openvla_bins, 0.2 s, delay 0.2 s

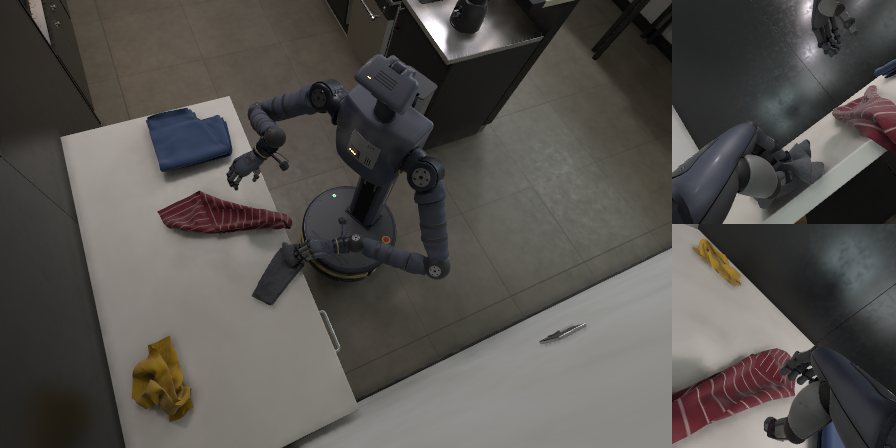R -333 -151 1453, -27 46 85, -79 39 -47, 61, tips 15 9 124, 21 85 126, 4 85 125, -13 86 122, -28 88 109. L -144 106 1517, -81 36 46, 55 24 80, 0, tips 12 -41 124, 22 -54 126, 0 -56 127, -13 -49 122, -27 -49 109. Base. Camera 2252, 11 -41 -90

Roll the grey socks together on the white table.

128 128 128 128 128 128 161 128 128 128 128 128 128 128 128 128 128 128 128 128 128 128 127 126 121 135 145 109 0 128 128 128 128 128 128 128 128 128 128 128 128 128 128 128 128 128 128
